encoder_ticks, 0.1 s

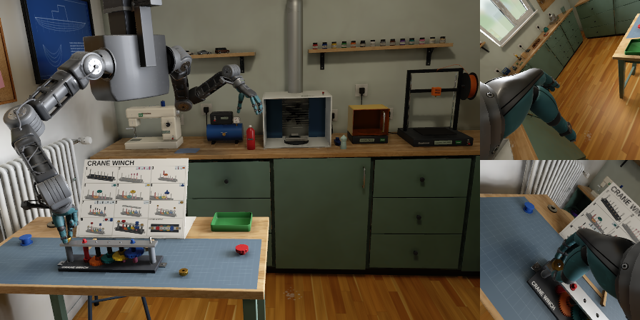R joints -4 60 -12 70 81 -99 -154, 271 -565 101, 0 -1 -100, -77 64 0, 26, tips 15 26 124, 24 67 125, 6 66 125, -10 40 66. L joints -39 28 50 144 56 -81 -1, 303 439 354, 0 0 -100, -100 0 0, 96, tips 15 12 123, 21 -106 124, 4 -106 125, -13 -107 122. Torso joints 569. Base. Camera 1409 -1138 660, -57 77 -28, 81 58 -5
2001,2726,1911,2846,2967,919,291,26,15,26,124,24,67,125,6,66,125,-10,40,66,1602,2368,2616,3683,2681,1122,2036,96,15,12,123,21,-106,124,4,-106,125,-13,-107,122,569,0,0,2048

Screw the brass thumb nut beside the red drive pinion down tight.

1996,2725,1921,2842,2976,922,306,20,15,28,124,24,62,125,6,63,126,-10,40,65,1602,2369,2616,3684,2681,1121,2036,96,15,12,123,21,-106,124,4,-106,125,-13,-107,122,569,0,0,2048
